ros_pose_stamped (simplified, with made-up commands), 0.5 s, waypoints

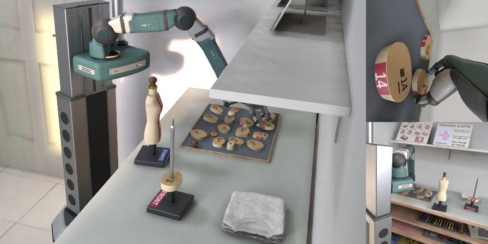R 620 442 28, 64 -10 -76, 18 98 1, 38, tips 15 10 124, 15 82 125, 6 44 69. Base. Camera 1542 -1177 861, -60 68 -42, 74 67 3
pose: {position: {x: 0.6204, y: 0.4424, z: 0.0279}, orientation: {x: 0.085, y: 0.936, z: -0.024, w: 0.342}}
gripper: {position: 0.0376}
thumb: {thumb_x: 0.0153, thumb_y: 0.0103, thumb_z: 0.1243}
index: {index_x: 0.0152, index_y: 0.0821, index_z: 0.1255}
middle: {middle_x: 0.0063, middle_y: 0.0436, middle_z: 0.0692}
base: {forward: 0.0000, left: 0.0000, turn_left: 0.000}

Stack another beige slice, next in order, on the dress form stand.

pose: {position: {x: 0.6205, y: 0.4398, z: 0.0601}, orientation: {x: 0.085, y: 0.936, z: -0.024, w: 0.341}}
gripper: {position: 0.0230}
thumb: {thumb_x: 0.0154, thumb_y: 0.0134, thumb_z: 0.1242}
index: {index_x: 0.0160, index_y: 0.0782, index_z: 0.1254}
middle: {middle_x: 0.0062, middle_y: 0.0437, middle_z: 0.0691}
